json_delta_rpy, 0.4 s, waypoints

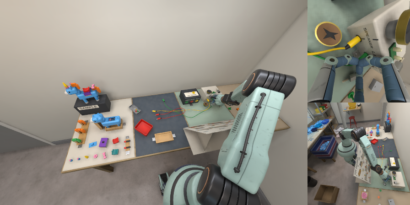R 523 -445 34, 57 -15 -81, 39 -81 43, 1, tips 0 -8 134, 6 4 129, -8 7 134. Base. Camera 43 197 748, 61 -11 -78, -18 -98 0

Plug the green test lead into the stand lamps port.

{"arm": {"position": {"x": -2.1, "y": 0.4, "z": -1.1}, "rotation": {"roll": 0.2, "pitch": -0.3, "yaw": 0.6}, "grip": 0.00, "thumb": {"thumb_x": 0.0, "thumb_y": 6.6, "thumb_z": -5.5}, "index": {"index_x": -0.9, "index_y": -1.2, "index_z": -1.7}, "middle": {"middle_x": 8.7, "middle_y": -7.0, "middle_z": -7.8}}, "base": {"forward": -0.2, "left": 0.2, "turn_left": 0.0}}
